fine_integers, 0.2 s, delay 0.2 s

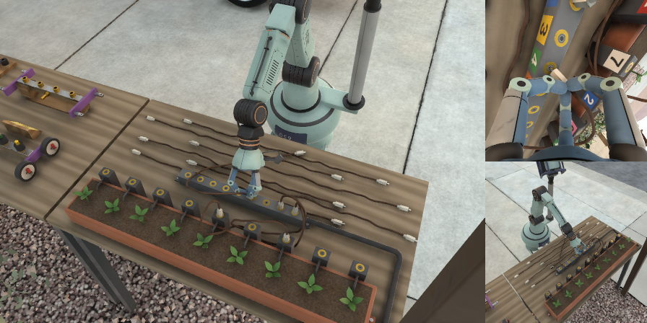R 551 43 927, 51 17 -85, 86 -8 50, 1, tips 0 -7 130, 9 3 134, -9 4 134. Base. Camera 1165 354 1908, -57 -30 -77, -42 90 -3
55103,4312,92695,20177,19491,7300,147,0,-699,13032,894,331,13397,-892,374,13380,0,0,0

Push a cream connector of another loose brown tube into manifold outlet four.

53609,5143,92510,19972,20320,3974,0,0,-550,12969,-168,-67,12650,144,-123,12625,-5,2,1
